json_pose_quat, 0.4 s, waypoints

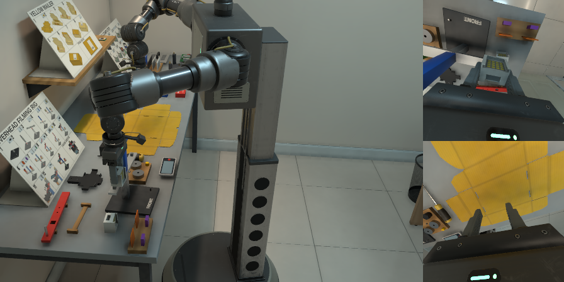R 339 -420 188, 0 0 -100, -36 -93 0, 53. L 426 237 193, 0 0 -100, 27 96 0, 50. Base. Camera 338 1418 1002, -16 -85 -50, -99 16 4
{"right": {"position": [0.339, -0.420, 0.188], "rotation": [0.002, -0.983, 0.182, -0.001], "gripper": 0.053}, "left": {"position": [0.426, 0.237, 0.193], "rotation": [0.001, -0.138, -0.990, -0.002], "gripper": 0.050}, "base": [0.000, 0.000, 0.000]}

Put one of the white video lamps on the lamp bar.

{"left": {"position": [0.437, 0.228, 0.183], "gripper": 0.040}}
